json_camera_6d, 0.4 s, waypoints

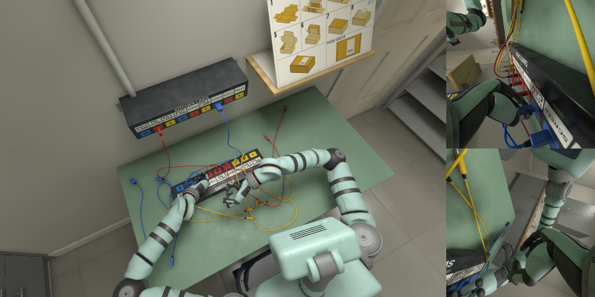R 3 174 853, -82 5 56, -25 86 -44, 13, tips 14 21 91, 14 57 92, 5 37 62. L -104 133 984, -28 -30 91, -89 45 -12, 5, tips 9 -31 104, 17 -47 105, 0 -50 104. Base. Camera 1806, -3 -47 -88
{"right": {"position": [0.003, 0.174, 0.853], "rotation": [0.509, 0.508, 0.695, -0.250, 0.860, -0.445], "gripper": 0.013, "thumb": [0.014, 0.021, 0.091], "index": [0.014, 0.057, 0.092], "middle": [0.005, 0.037, 0.062]}, "left": {"position": [-0.104, 0.133, 0.984], "rotation": [0.372, 0.843, 0.388, -0.886, 0.447, -0.123], "gripper": 0.005, "thumb": [0.009, -0.031, 0.104], "index": [0.017, -0.047, 0.105], "middle": [0.000, -0.050, 0.104]}, "base": [0.000, 0.000, 0.000]}

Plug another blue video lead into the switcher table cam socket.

{"right": {"position": [0.002, 0.173, 0.854], "rotation": [0.511, 0.508, 0.693, -0.247, 0.859, -0.448], "gripper": 0.014, "thumb": [0.014, 0.022, 0.091], "index": [0.014, 0.058, 0.092], "middle": [0.005, 0.037, 0.062]}, "left": {"position": [-0.105, 0.137, 0.997], "rotation": [0.374, 0.845, 0.382, -0.885, 0.448, -0.125], "gripper": 0.000, "thumb": [0.022, -0.071, 0.076], "index": [0.016, -0.018, 0.087], "middle": [0.004, -0.035, 0.096]}, "base": [0.000, 0.000, 0.000]}
